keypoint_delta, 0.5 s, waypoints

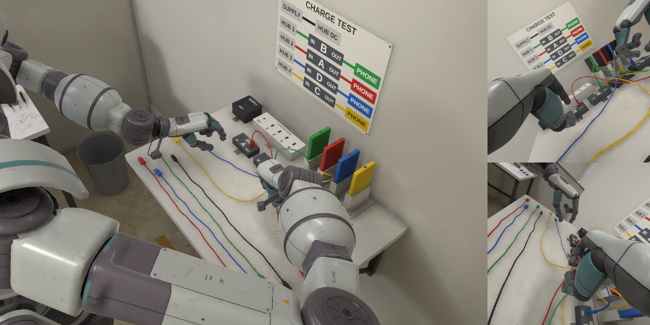R 73 991 814, 3 98 19, -37 -17 92, 6, tips 24 39 133, 26 78 135, 9 55 93. L -93 984 1020, 53 82 21, -77 57 -30, 15, tips 21 -33 153, 23 -83 155, 8 -54 93. Base. Camera 1882, 0 73 69, 100 0 0

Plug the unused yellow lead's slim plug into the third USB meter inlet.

R486531582504500457481508453t500500500i500500500m500500500 L500499500496503499503498502t500500500i500500500m500500500 B500500500
